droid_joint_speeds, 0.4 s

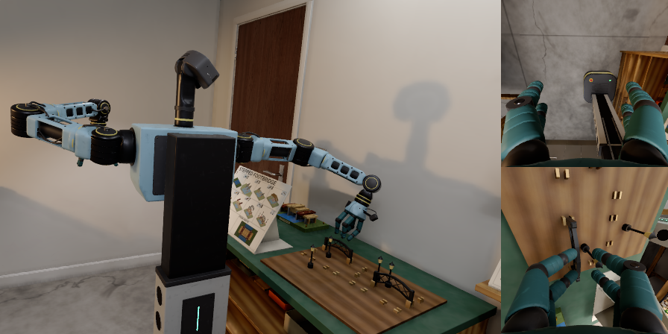R joints 99 89 100 64 65 91 -60, -165 -590 109, 12 39 -91, -3 92 39, 20, tips 18 -18 131, 19 18 131, -19 18 131, -19 -18 131. L joints 106 53 -92 107 -77 98 -35, 449 207 280, 0 0 -100, 0 -100 0, 112, tips 19 66 131, 19 -66 131, -19 -66 131, -19 66 131. Torso joints 774. Base. Camera -1032 399 567, 84 -52 -18, -51 -85 9

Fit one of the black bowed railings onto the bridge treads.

[0.06, 0.03, 0.06, -0.01, -0.02, -0.12, 0.02, 0.82, 0.000, 0.000, 0.000, 0.000, 0.000, 0.000, 0.000, 0.000, 0.000, 0.000, 0.000, 0.000, 0.00, 0.00, 0.00, 0.00, 0.00, 0.00, 0.00, 0.00, 0.000, 0.000, 0.000, 0.000, 0.000, 0.000, 0.000, 0.000, 0.000, 0.000, 0.000, 0.000, 0.000, 0.000, 0.000, 0.000]
